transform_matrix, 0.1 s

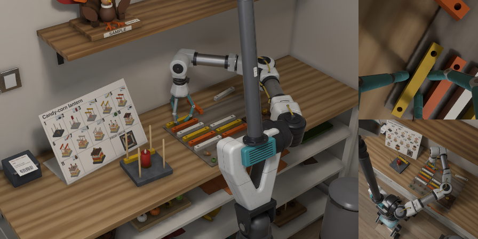R 664 -89 25, 0 0 -100, -100 -6 0, 35, tips 0 -24 199, 20 12 199, -20 12 199. Base. Camera -1100 1053 1482, 69 -45 -57, -54 -84 0
matrix: 0.064 -0.998 -0.004 0.664 -0.998 -0.064 -0.002 -0.089 0.002 0.004 -1.000 0.025; gripper: 0.035; thumb: 0.000 -0.024 0.199; index: 0.020 0.012 0.199; middle: -0.020 0.012 0.199
base: 0.000 0.000 0.000

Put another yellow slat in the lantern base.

matrix: 0.063 -0.998 -0.003 0.664 -0.998 -0.063 -0.001 -0.089 0.001 0.004 -1.000 0.024; gripper: 0.029; thumb: 0.000 -0.019 0.199; index: 0.016 0.009 0.199; middle: -0.016 0.010 0.199
